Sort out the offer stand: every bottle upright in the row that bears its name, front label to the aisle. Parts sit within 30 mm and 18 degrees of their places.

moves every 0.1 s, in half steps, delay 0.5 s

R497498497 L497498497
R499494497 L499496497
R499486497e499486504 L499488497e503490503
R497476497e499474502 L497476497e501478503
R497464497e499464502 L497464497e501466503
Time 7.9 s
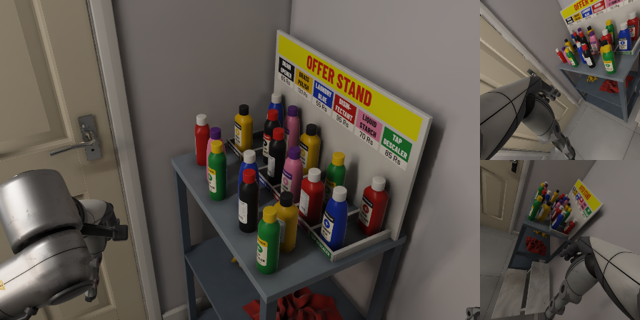C536 R585647334500600500497500600104t509490633i525612635m507613635r489613631e606629229 L449634372500600500503500400104t509510633i525388635m507387635r489387631e385626301

R497454497e497456503 L497456497e504460501
R499446497e492450503 L499446497e508456501
R499448497e493450501 L499448497e508456501
R497452497e495452502 L497452497e506458502
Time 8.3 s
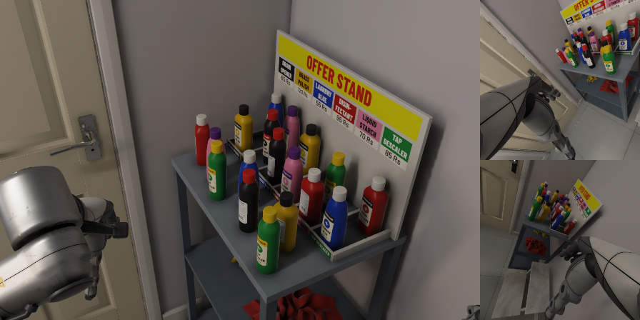C536 R585644334500600500497500600104t509490633i525612635m507613635r489613631e606627229 L449631372500600500503500400104t509510633i525388635m507387635r489387631e385624301

R497458497e499456502 L496458499e501460503
R497454497e499454504 L496456499e503460503
R499456497e499456502 L499456497e501460503
R499456497e499456502 L499456497e501458503
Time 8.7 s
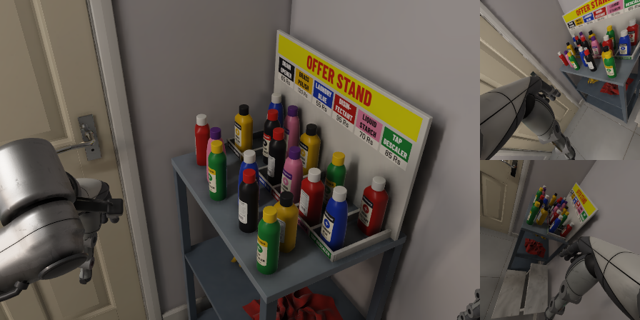C536 R585634334500600500497500600104t509490633i525612635m507613635r489613631e606617230 L449621372500600500503500400104t509510633i525388635m507387635r489387631e386614301

R497456497e499456502 L497456497e501458503
R497454497e497454503 L497454497e501458503
R497454497e497454503 L497454497e504458501
R497456497e497456503 L497456497e504460501
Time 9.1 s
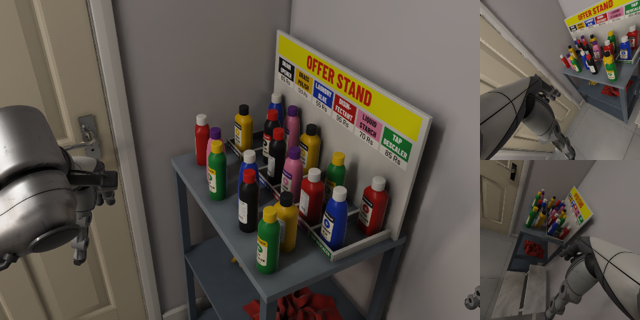C536 R585625334500600500497500600104t509490633i525612635m507613635r489613631e606608230 L449612372500600500503500400104t509510633i525388635m507387635r489387631e386605301

R497456497e497456503 L497456497e503460503
R499458497e499456502 L499458497e501460503
R499454497e499454502 L499456497e503458503
R497454497e499454504 L497456497e501458503
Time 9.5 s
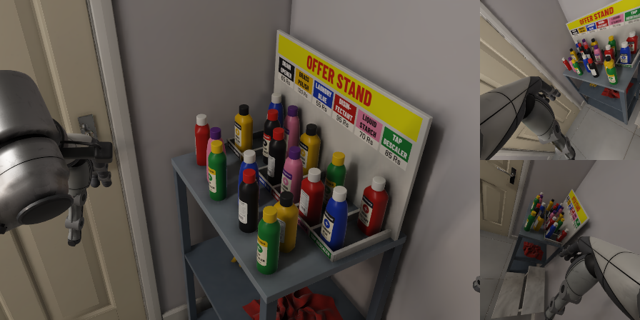C536 R585615334500600500497500600104t509490633i525612635m507613635r489613631e606599230 L449603372500600500503500400104t509510633i525388635m507387635r489387631e386596301

R497454497e497454503 L497454497e503458503
R497458497e499456502 L497458497e501460503
R497466497e504462501 L497466497e497464503
R497476497e504472501 L496478499e497474503
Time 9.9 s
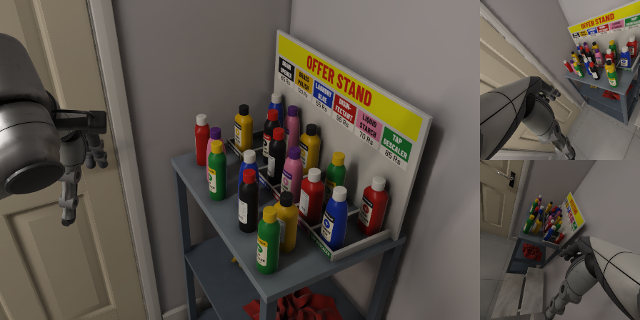C536 R585606334500600500497500600104t509490633i525612635m507613635r489613631e606590230 L449594372500600500503500400104t509510633i525388635m507387635r489387631e386587301

hold
hold
L497496497
hold
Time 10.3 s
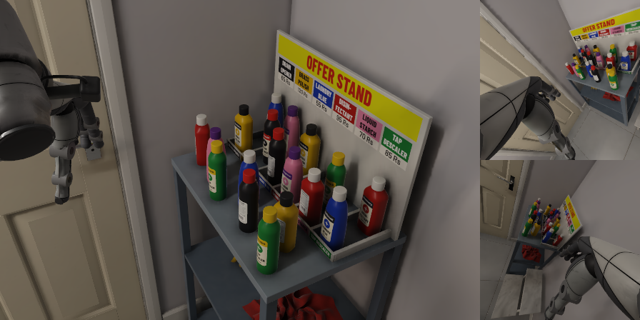C536 R585598334500600500497500600104t509490633i525612635m507613635r489613631e606581230 L449585372500600500503500400104t509510633i525388635m507387635r489387631e386578301

hold
hold
B502502496
B507507489
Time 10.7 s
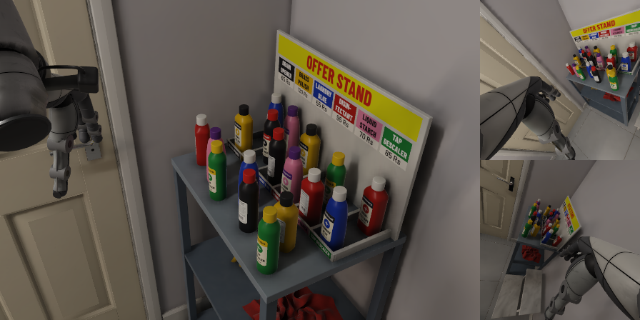C536 R585597334500600500497500600104t509490633i525612635m507613635r489613631e607580230 L449584372500600500503500400104t509510633i525388635m507387635r489387631e385576301

B513513480
B519518472
L492502503 B524522464
B529527456
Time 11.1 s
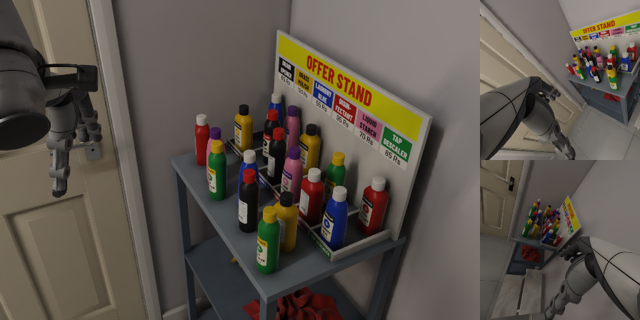C536 R585597334500600500497500600104t509490633i525612635m507613635r489613631e606580229 L449584372500600500503500400104t509510633i525388635m507387635r489387631e385576301

B534531448
B538535442
B542538436
B546541431
